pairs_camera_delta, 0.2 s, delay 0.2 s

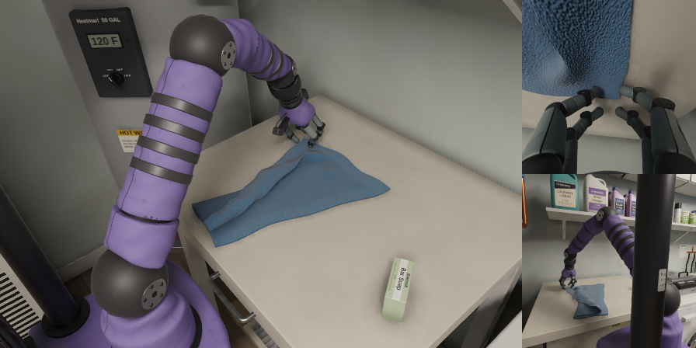R 124 -102 1143, 33 52 79, -79 -31 53, 27, tips 18 -20 147, 18 23 147, -18 17 146, -18 -17 146. Camera 1582, -9 -77 -63

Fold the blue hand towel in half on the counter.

position x=+3 y=+3 z=+0 rotation rx=+0.0 ry=-0.1 rz=+0.1 grip=-21 thumb thumb_x=+0 thumb_y=+4 thumb_z=-1 index index_x=+0 index_y=-7 index_z=+0 middle middle_x=+0 middle_y=-8 middle_z=+0 ring ring_x=+0 ring_y=+8 ring_z=+0
